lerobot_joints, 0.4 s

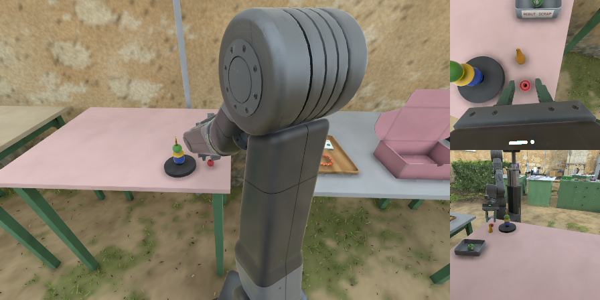R joints -50 17 106 -12 26 19, 430 315 48, 41 35 -84, 65 -76 0, 43. Torso joints 273. Base. Camera -89 35 510, 74 31 -59, 39 -92 0
{"j1.pos": -50.4, "j2.pos": 16.6, "j3.pos": 105.7, "j4.pos": -11.9, "j5.pos": 26.1, "j6.pos": 19.2, "grip.pos": 39, "t1.pos": 273.3, "forward.pos": 0.0, "left.pos": 0.0, "turn_left.pos": 0.0}

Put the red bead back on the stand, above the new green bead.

{"j1.pos": -50.4, "j2.pos": 17.3, "j3.pos": 106.3, "j4.pos": -12.7, "j5.pos": 24.7, "j6.pos": 20.1, "grip.pos": 39, "t1.pos": 273.3, "forward.pos": -0.1, "left.pos": 0.1, "turn_left.pos": 0.0}
